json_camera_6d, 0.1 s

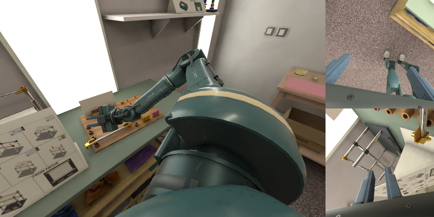R -323 60 575, -95 18 27, 19 98 -1, 20. L -495 351 -6, 0 78 62, 44 -56 71, 110. Base. Head -64 38. Camera 572, 0 -78 -62
{"right": {"position": [-0.323, 0.060, 0.575], "rotation": [0.265, -0.039, 0.964, 0.188, 0.982, -0.012], "gripper": 0.020}, "left": {"position": [-0.495, 0.351, -0.006], "rotation": [-0.899, -0.271, 0.344, 0.438, -0.557, 0.705], "gripper": 0.110}, "base": [0.000, 0.000, 0.000], "head": [-1.117, 0.669]}

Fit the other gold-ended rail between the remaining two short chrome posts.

{"right": {"position": [-0.328, 0.083, 0.602], "rotation": [0.428, -0.161, 0.889, 0.082, 0.987, 0.139], "gripper": 0.020}, "left": {"position": [-0.496, 0.352, -0.005], "rotation": [-0.899, -0.271, 0.344, 0.438, -0.558, 0.705], "gripper": 0.110}, "base": [0.000, 0.000, 0.000], "head": [-1.117, 0.669]}
